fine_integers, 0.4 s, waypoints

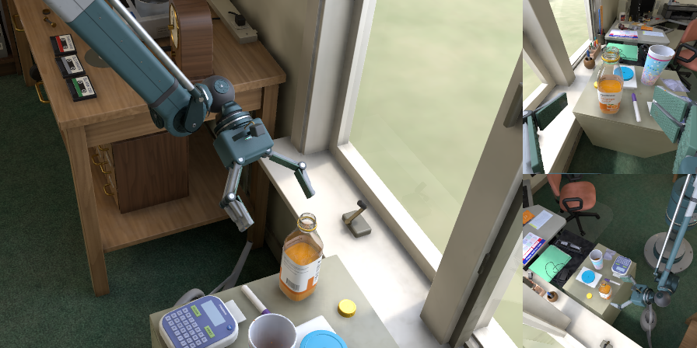R 623 -717 175, -48 -72 -50, -83 55 0, 164. Camera -361 -974 1233, 70 22 -68, 35 -93 6
62263,-71695,17540,10172,-18967,5869,16397

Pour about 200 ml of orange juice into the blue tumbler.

62837,-70729,18993,10114,-18925,5859,16400
